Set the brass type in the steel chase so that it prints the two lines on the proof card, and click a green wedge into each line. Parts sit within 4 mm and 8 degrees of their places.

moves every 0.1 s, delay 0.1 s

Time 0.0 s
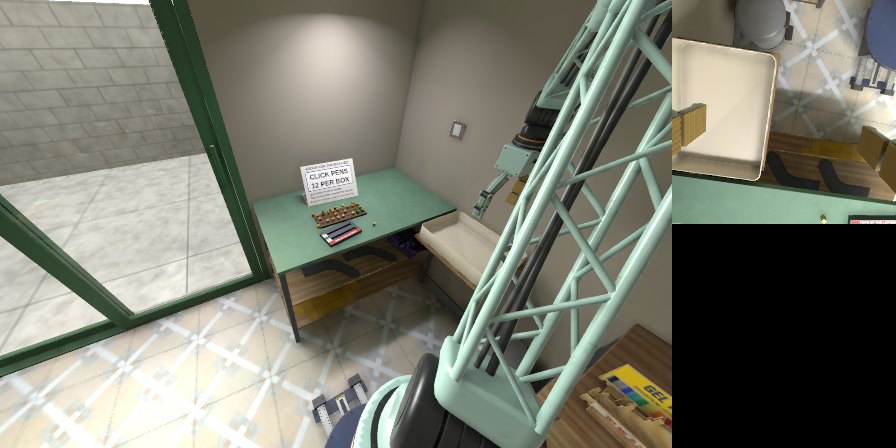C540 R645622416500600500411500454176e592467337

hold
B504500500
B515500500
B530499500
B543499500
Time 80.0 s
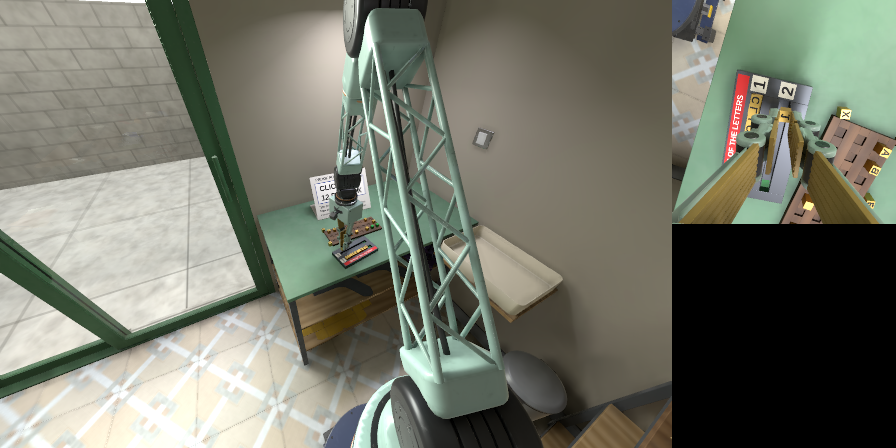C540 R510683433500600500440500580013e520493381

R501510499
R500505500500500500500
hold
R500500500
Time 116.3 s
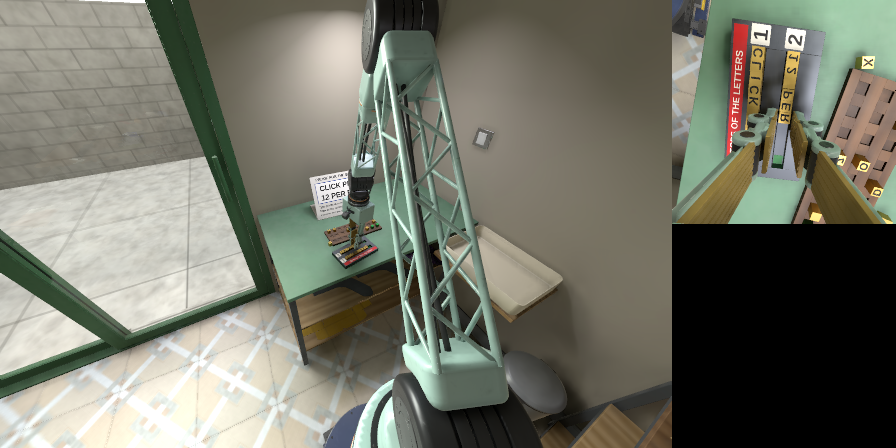C540 R523689442500600500443500582021e529500388

hold
hold
R500495499
R501490501
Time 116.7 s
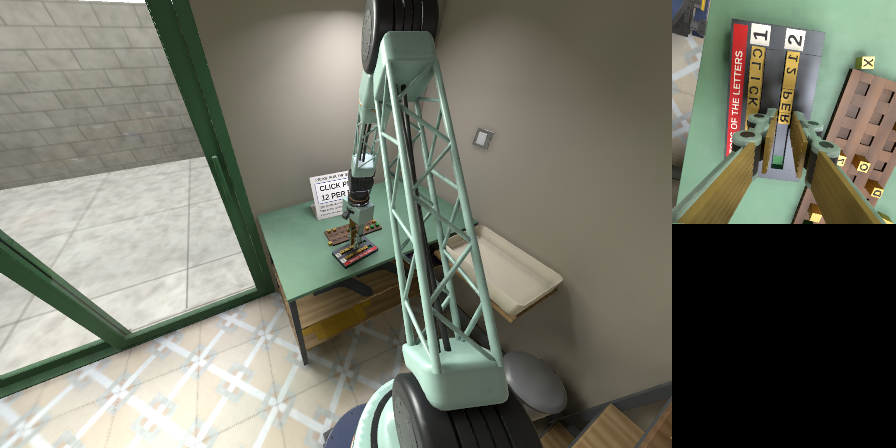C540 R523689441500600500443500582019e529500388

R506486510500501500500
R511488521500503500500
R517493534500505500500
R522498544500506500500
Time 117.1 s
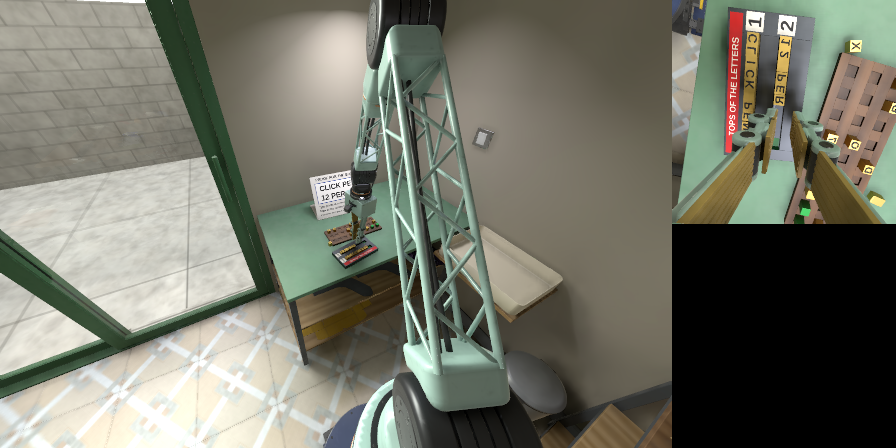C540 R526684448500600500445499584019e531498387

R525501549500506500500
R524501547500506500500
R520505537501505499500
R514508527502503499500
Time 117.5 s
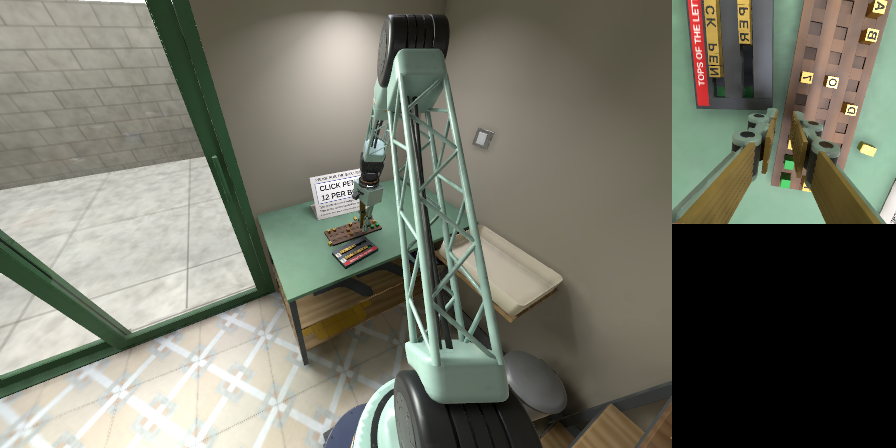C540 R537684468499600498453501588019e538507394

R507506514
hold
hold
hold
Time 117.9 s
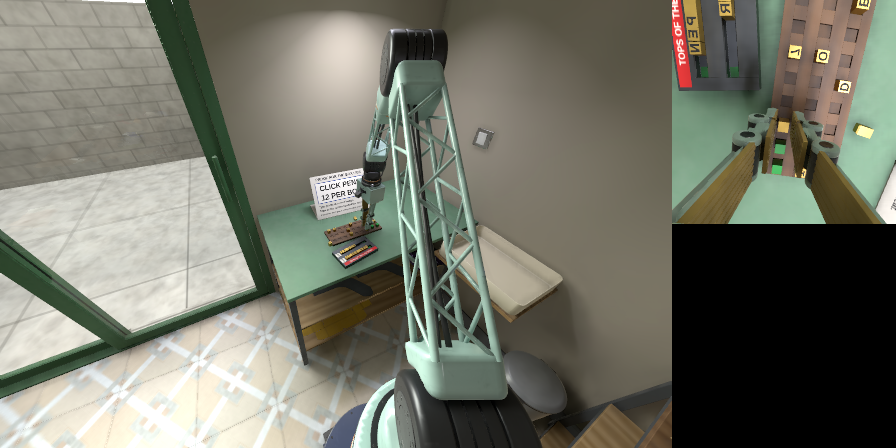C540 R539686473500600499455501589019e541512398

R499504500
R499508500501501500500
R500509500
R500506499500500500500
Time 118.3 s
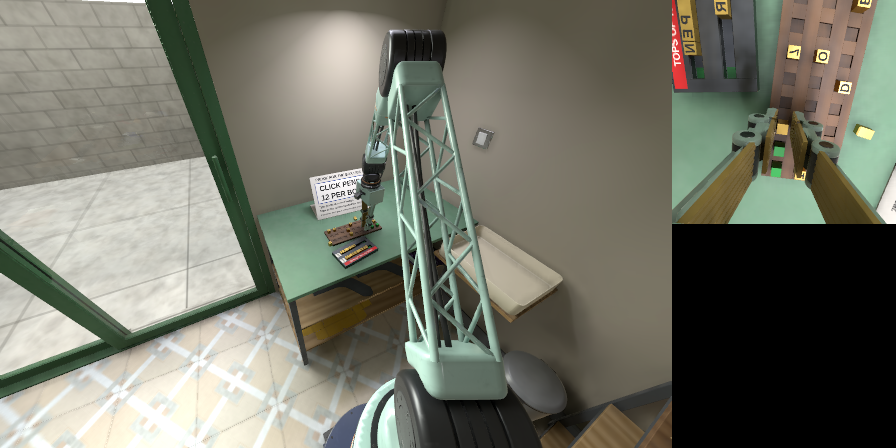C540 R539688473500600500455500590019e540512398

R500504500
R500503500500500500481
hold
hold
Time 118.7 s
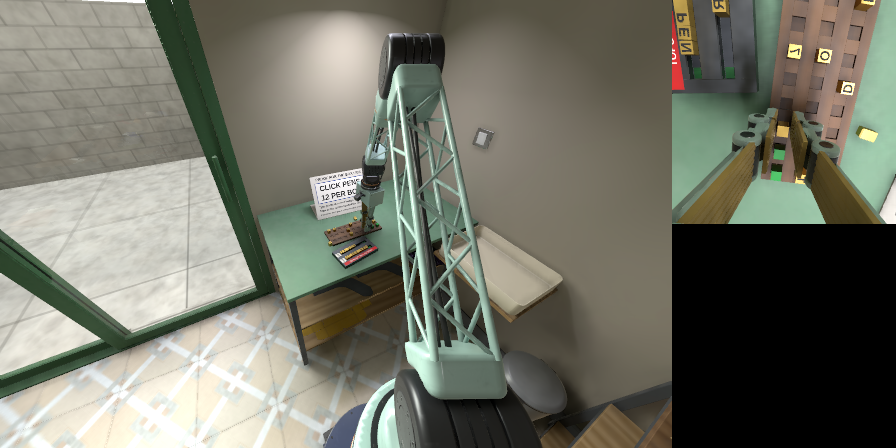C540 R539690473500600500455500589016e540514399

hold
R500499500
R500495500
R500490500
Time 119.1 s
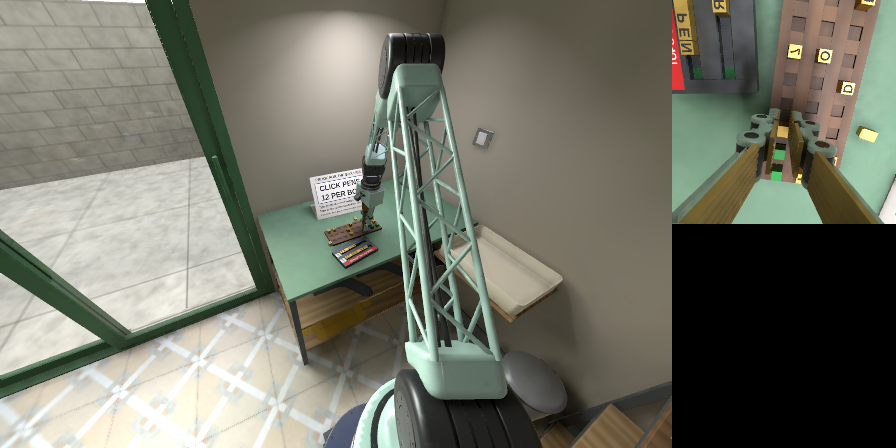C540 R539689473500600500455500589013e540513399

R500484500
R500481500500499500500
R499485497499491500500
R497492494499481500500
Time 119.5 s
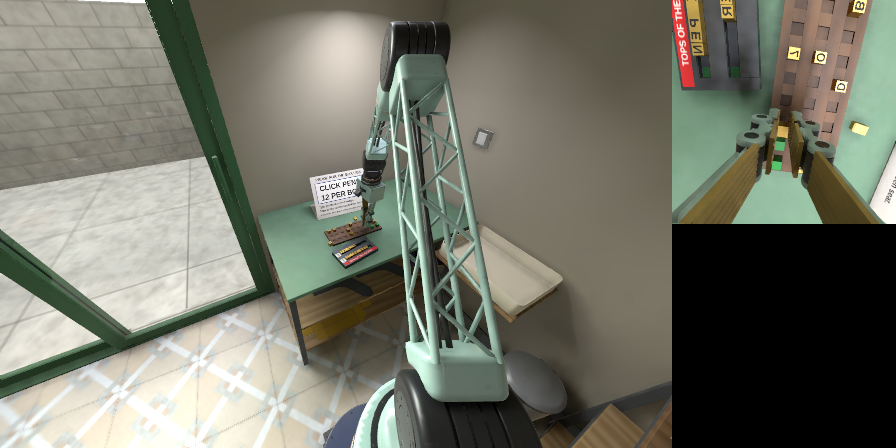C540 R539682473500600500450500587013e540508395

R496496492500471500500
R495495489500464500500
R495497488499461500500
R495498488499461500500
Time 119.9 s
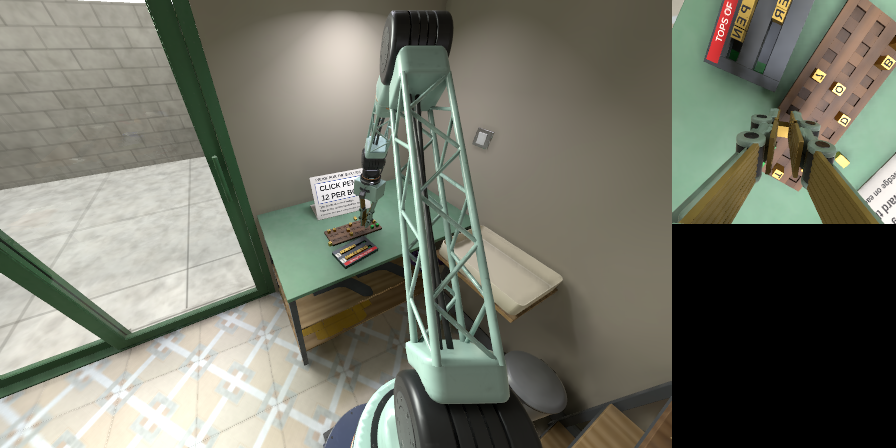C540 R537680469500600501418499557013e539505393

R495499488499461500500
R495499487500461500500
R495500488500461500500
R495500488499461500500
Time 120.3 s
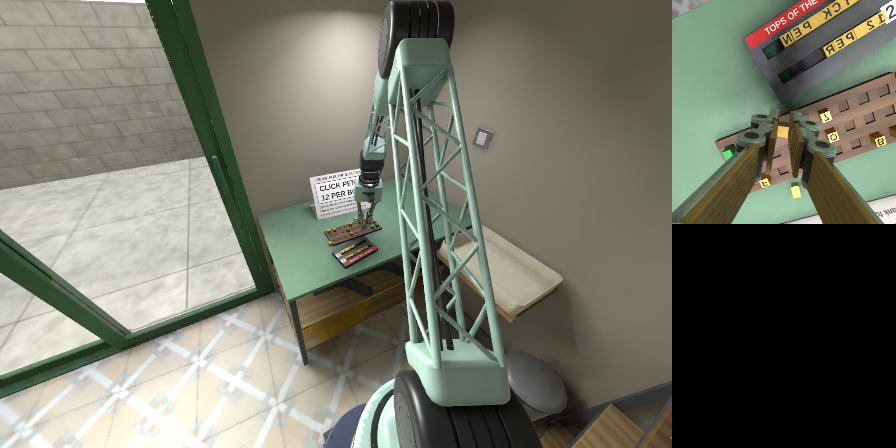C540 R535680463500600501400500499013e538502391

R495500488499461500500
R495500488499461500500
R495500488500461500500
R495500488499460500500
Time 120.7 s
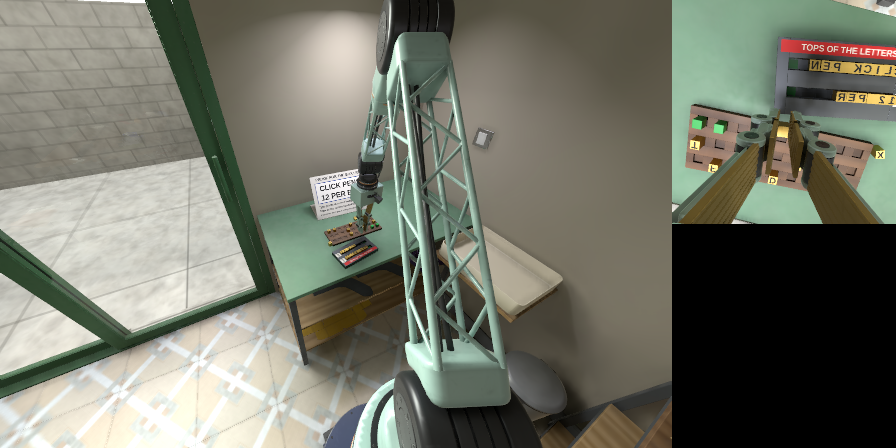C540 R533680458500600500419500442013e536500389

R495499487499460500500
R495499488500461500500
R495500488500461500500
R495501488499461500500
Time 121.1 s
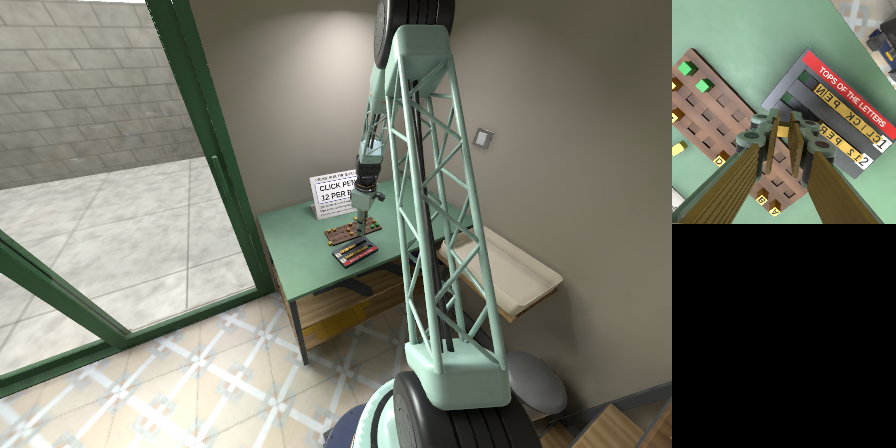C540 R531680453500600501467501405013e535498387

R495502488499461500500
R495503488499461501500
R495504488500461501500
R495506490500467500500
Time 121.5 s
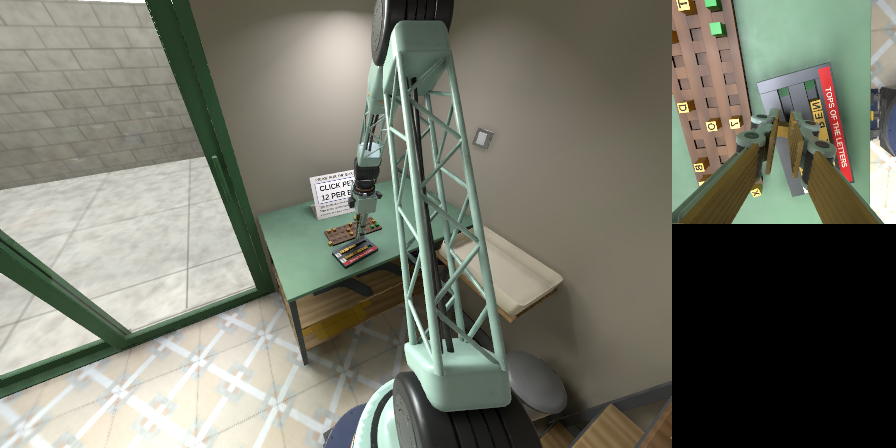C540 R528681447500600500528500404013e533496385

R496507493500475500500
R499509495499485500500
R500510498
R500507500
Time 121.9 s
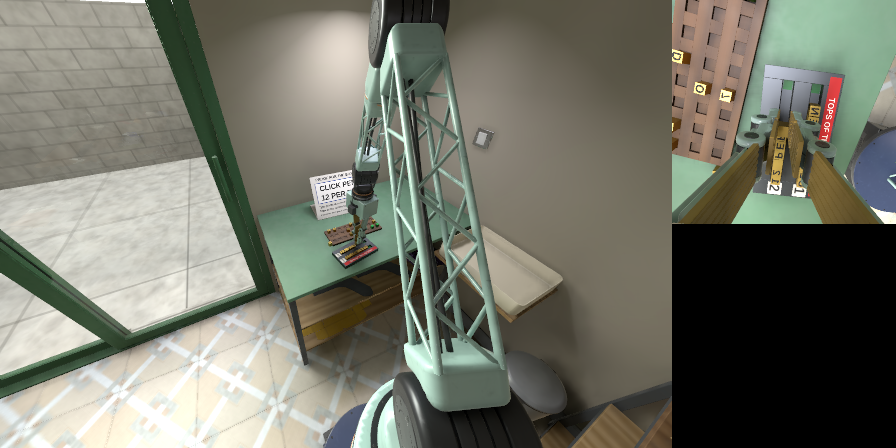C540 R527685444500600500557500418013e532498387

hold
R500500500501500500500
hold
hold
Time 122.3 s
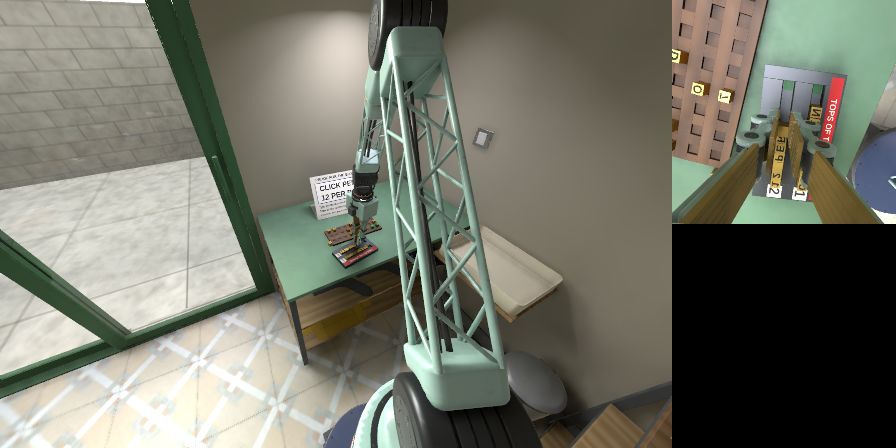C540 R527686444500600501557501418013e532498387

hold
R500501500
R501503500
R501505500
R500505500
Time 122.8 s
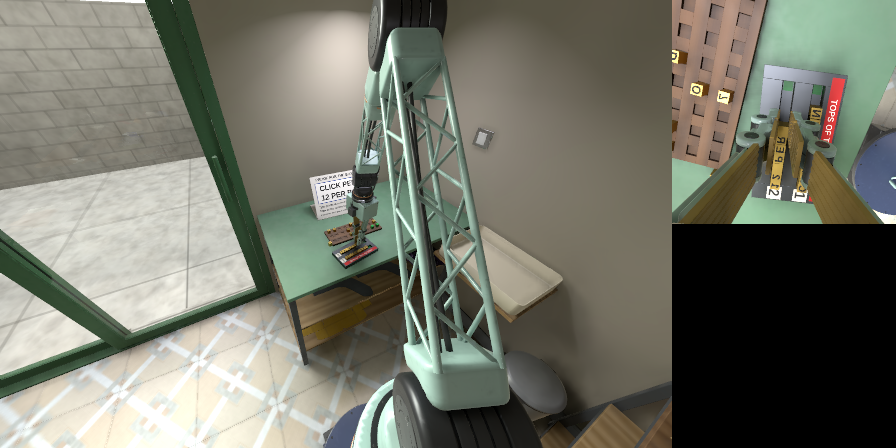C540 R527687444500600500557500418013e532499388

R499505500500499500500
R499505500
R499504499
R498503498500500500510
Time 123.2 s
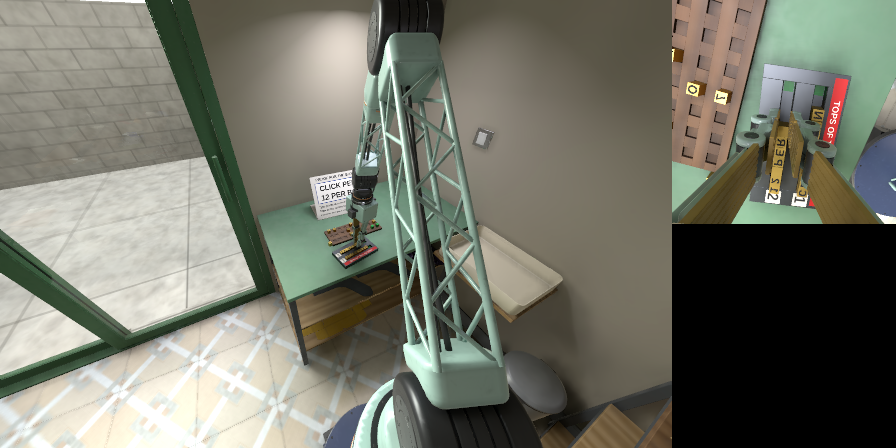C540 R527689444500600500558500418013e532500389

R498501499500500500506
hold
R500500500
hold
hold
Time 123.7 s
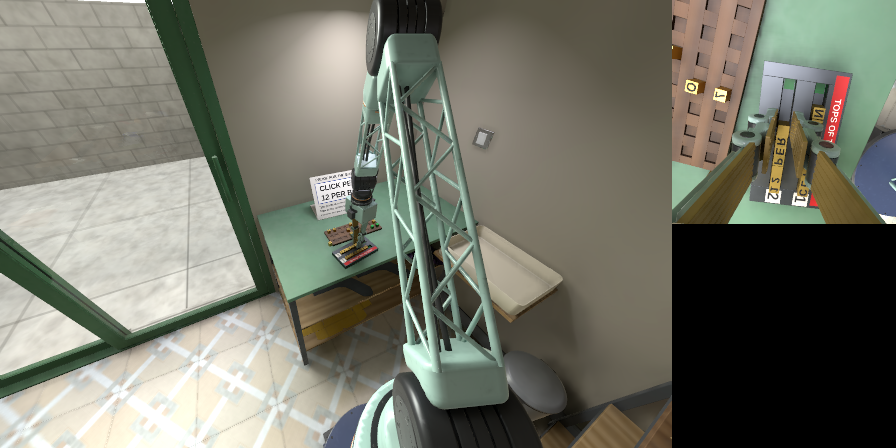C540 R526690444500600500558500418019e531501389

hold
R500495500
R499490501
R493486506500501500500
R486487513500503500500
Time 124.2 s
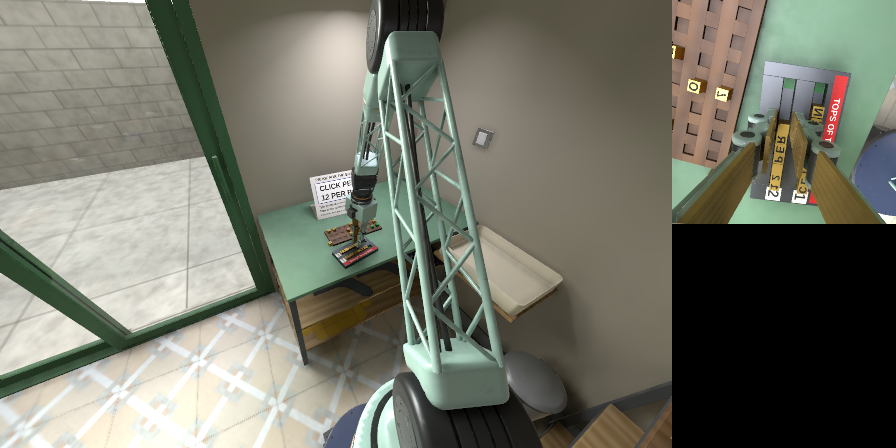C540 R526688444500600500558500418019e531499388

R477492520500504500500
R470497527500504500500
R465500532500505500500
R463500534500505500500
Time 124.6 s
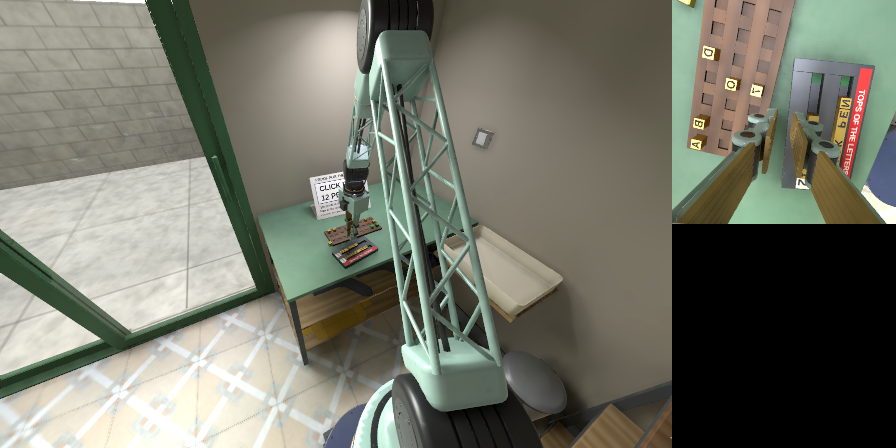C540 R517684452500600500553500415019e525501388

R464501532501505500500
R467502529501504501500
R475504523502503501500
R482507517502503501500
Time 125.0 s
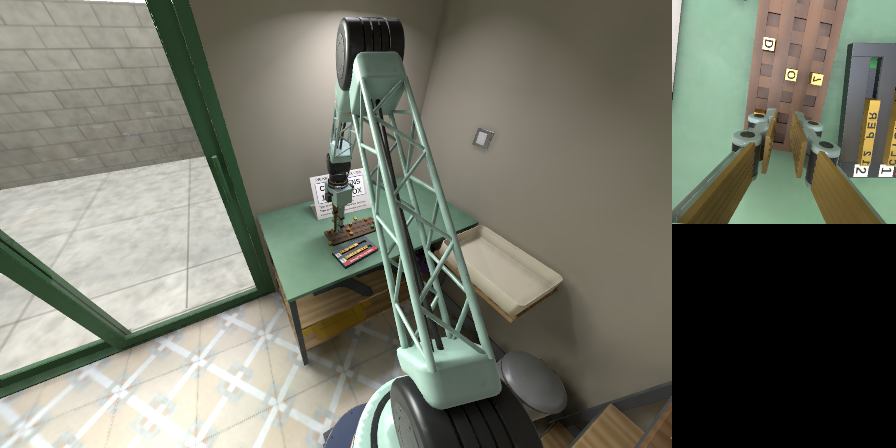C540 R500684468501600499546498411019e514511394

R491506508
hold
hold
hold
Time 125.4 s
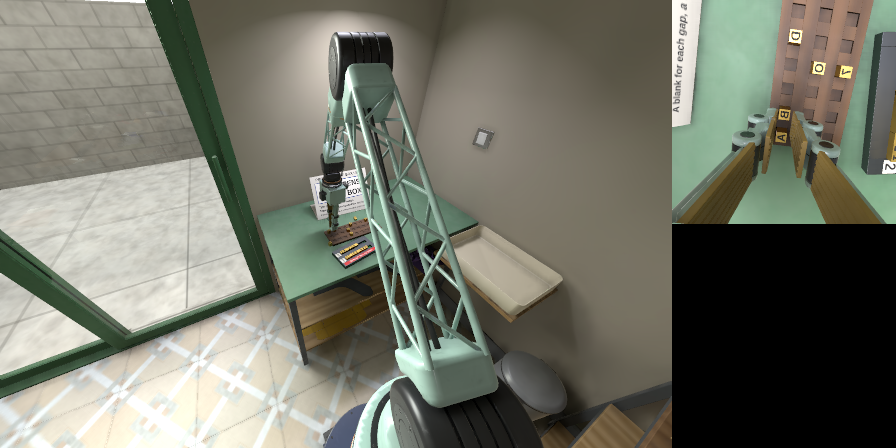C540 R496686471501600500544499410019e513513395

R500504500
R500508500500499501500
R500509500
R500507500
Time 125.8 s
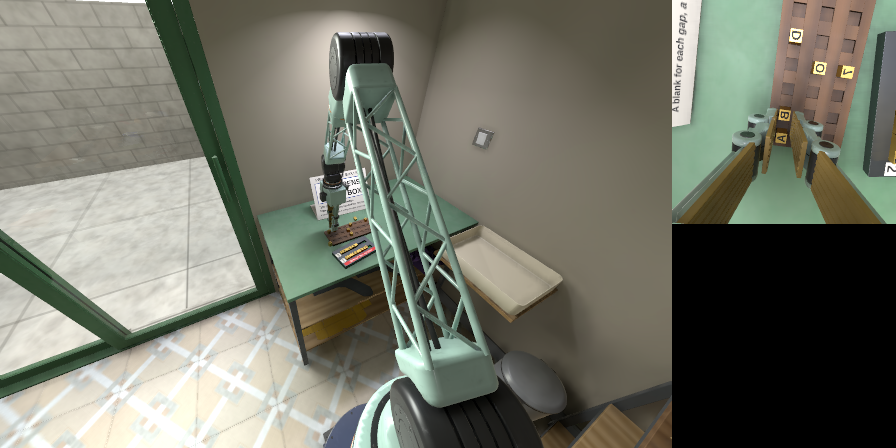C540 R496688471500600500545500411019e513513396

R500504500
R500503500500500500481
hold
hold
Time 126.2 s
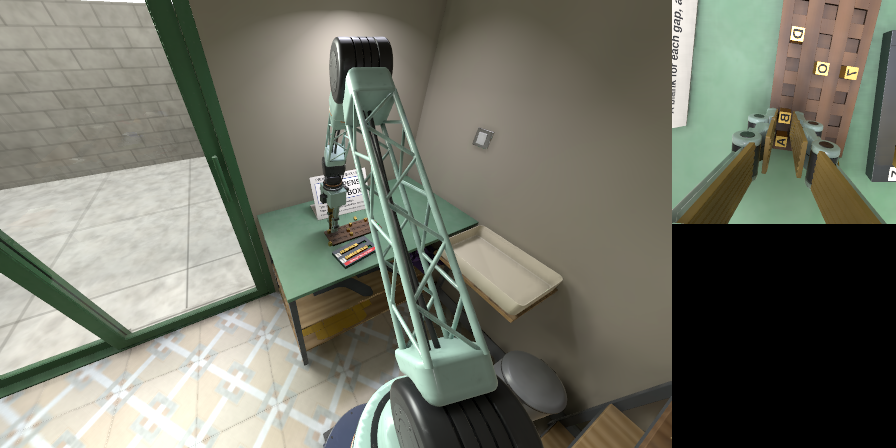C540 R496690471499600500545500411018e513515397

hold
R500499500
R500495500
R500490500
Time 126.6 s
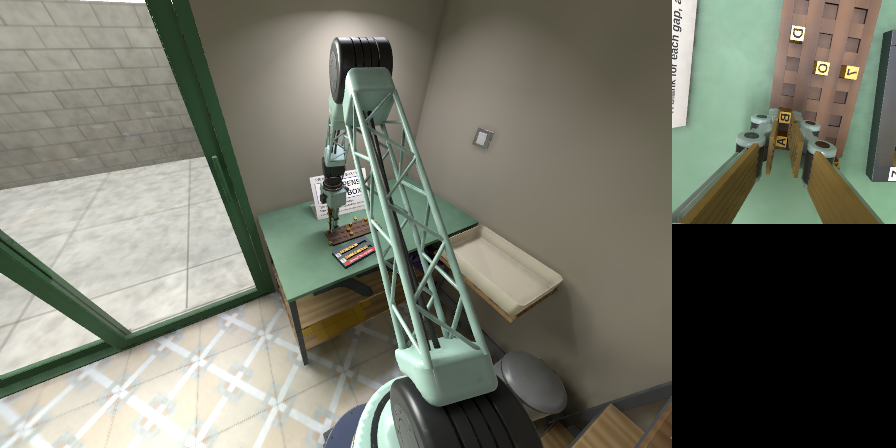C540 R496690471499600500545500411013e513515396

R500484500
R501481499500501499500
R504485497500509499500
R507491495499519500500
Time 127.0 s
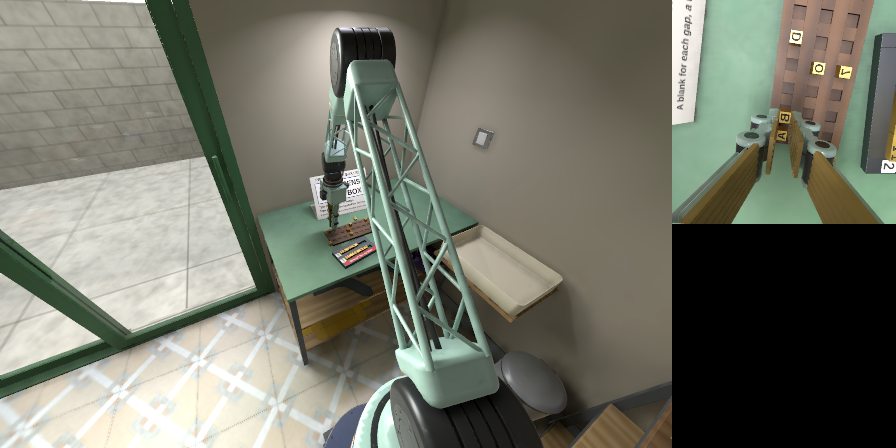C540 R496683471500600501544501410013e513511394

R511495492499530500500
R515495489499537500500
R516497488500540500500
R516499488500541500500
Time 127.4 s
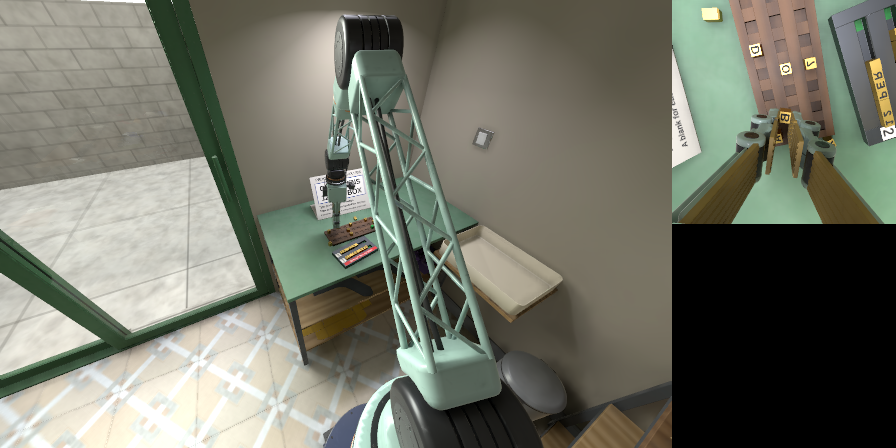C540 R501680467500600500503500400013e516506391

R516499488499541500500
R516499488499540500500
R516500488499540500500
R516500488499541499500
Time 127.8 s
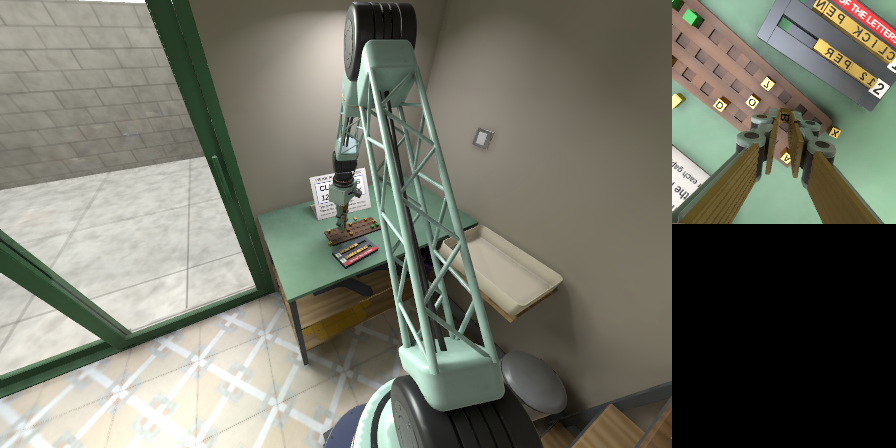C540 R508680462499600501443500418013e521503389

R516500488499541499500
R516500488499540499500
R516500489499540500500
R515499488499541500500
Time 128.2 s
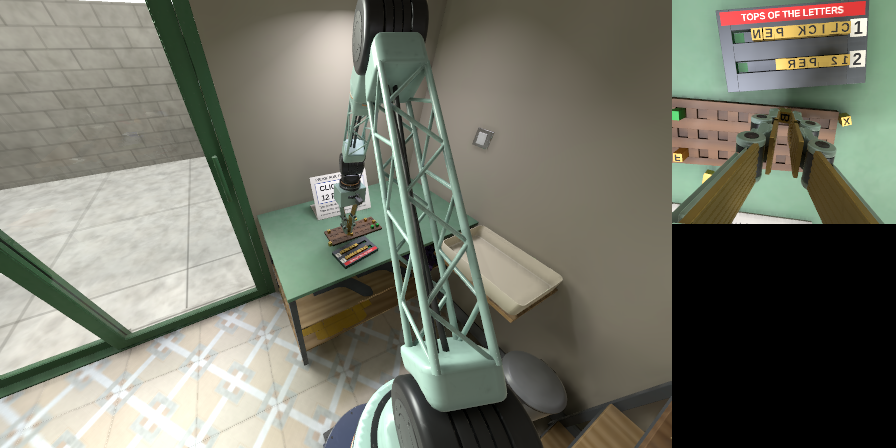C540 R516680456500600501403500475013e526499387

R515500488499541500500
R516501488499541499500
R517502488499540499500
R516503488499540499500
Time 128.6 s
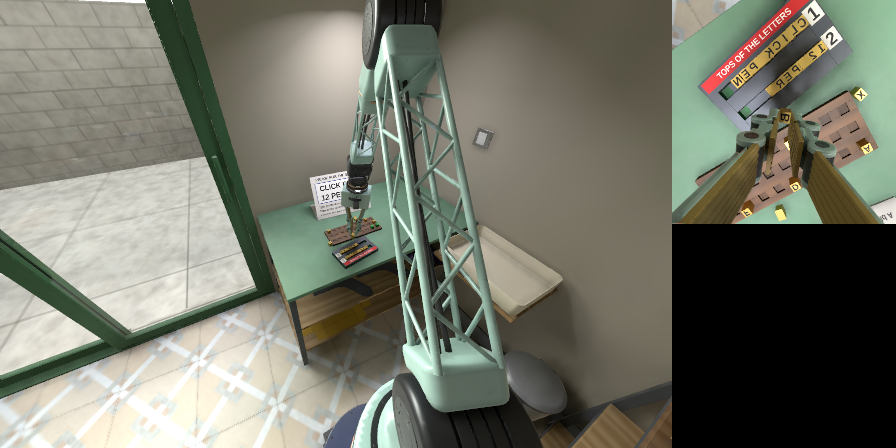C540 R522680451500600500405500531013e529497386

R514506489500538500500
R511507492500530500500
R508508494500520499500
R504509497499509499500
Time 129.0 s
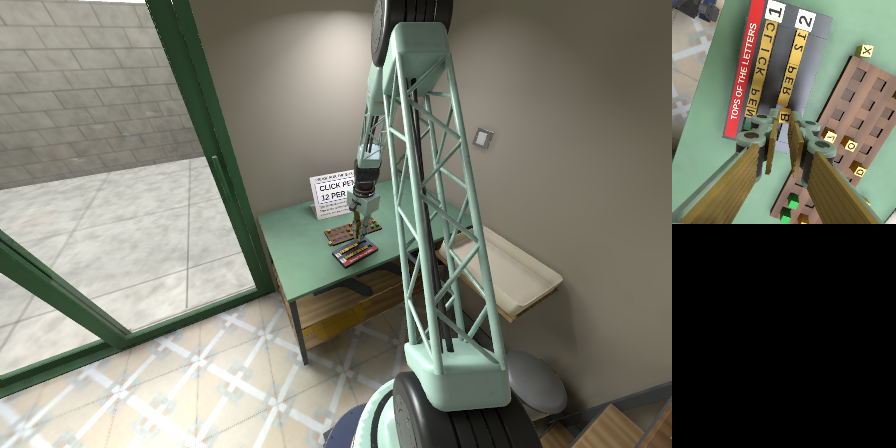C540 R529683447499600500436499577013e533497386

R501509499
R500505500500500500500
R499501500
hold
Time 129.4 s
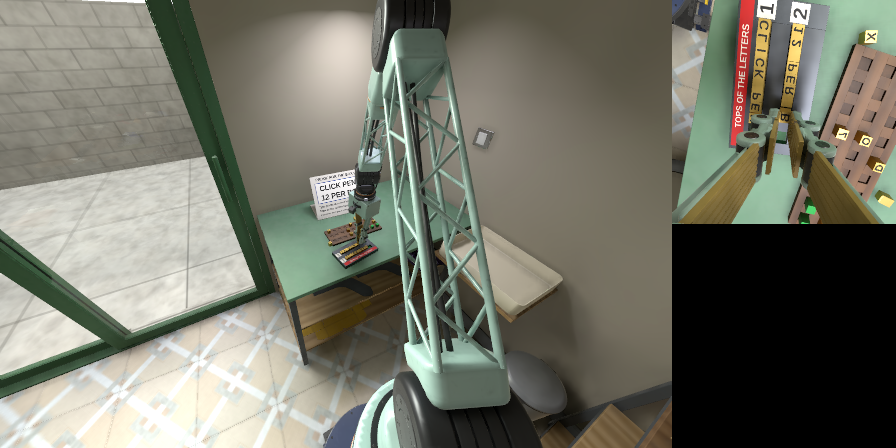C540 R530686446500600500442500582013e534499388

hold
R500501500
R500503500
R500505501
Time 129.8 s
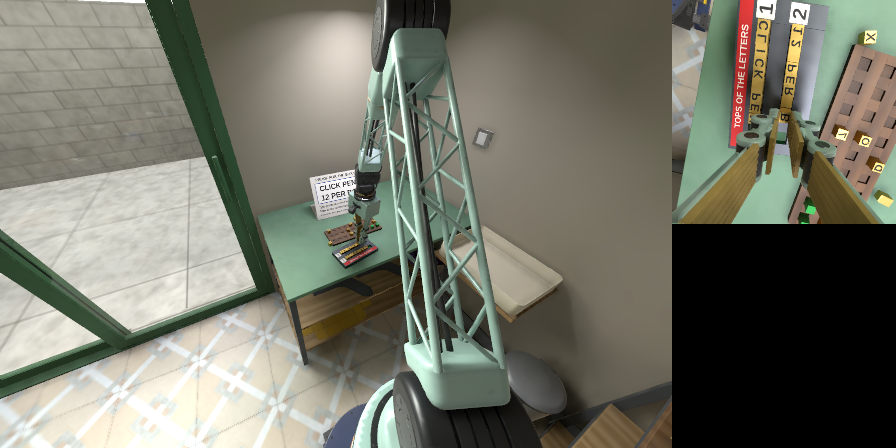C540 R530686446500600500442500582013e534499388

R500505501
R500505500
R500505499
R499504499
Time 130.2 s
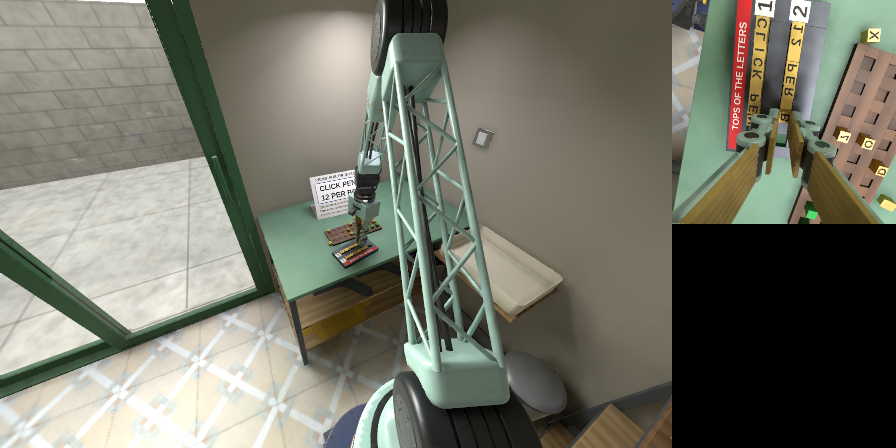C540 R530689446500600500442500582013e534501389

R498503499
R498502498500500500510
R499501499500500500506
hold
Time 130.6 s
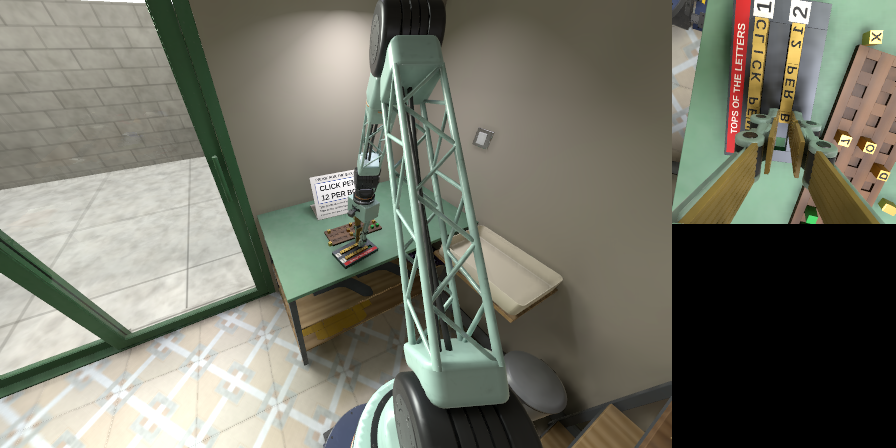C540 R529690446500600500442500582021e533501390

hold
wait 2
R500496500
R499490501500501500500
R495486507500502500500
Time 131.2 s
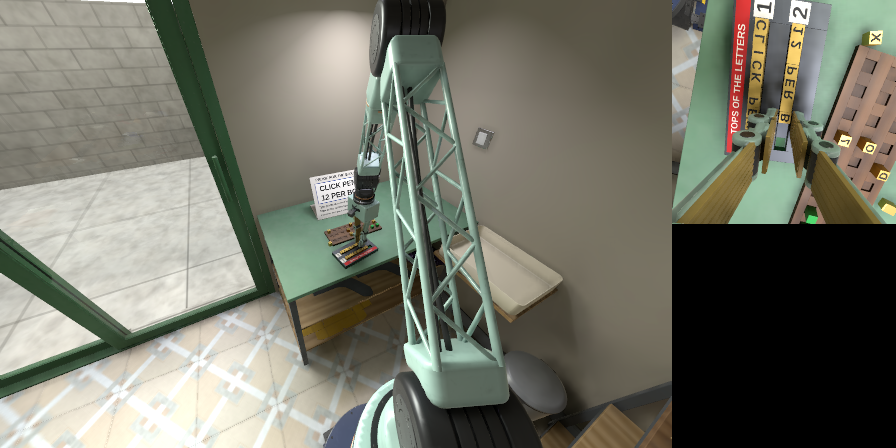C540 R529689446500600500442500582019e533501389

R490486516500503500500
R484491527500504500500
R480497534500505500500
R478501538500506500500
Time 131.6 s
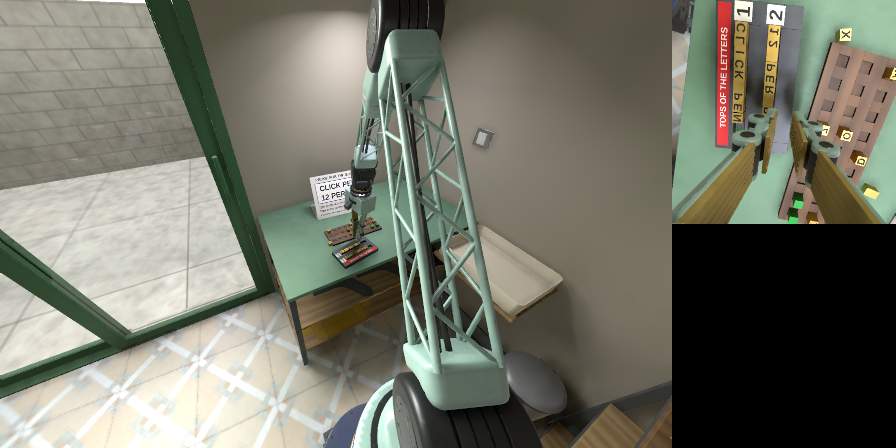C540 R525684453500600500446500584019e531500389

R478502536500506500500
R482505529501505500500
R488508521502504501500
R494506511
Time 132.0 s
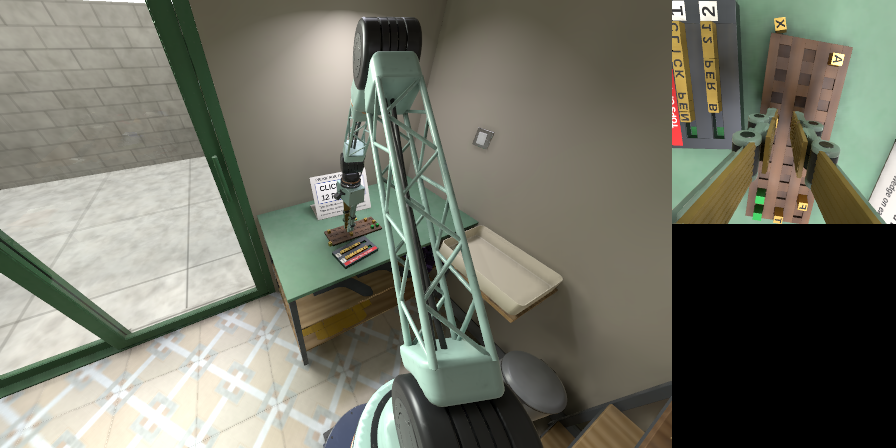C540 R516684467501600498454502589019e525509394

hold
hold
hold
R500504500
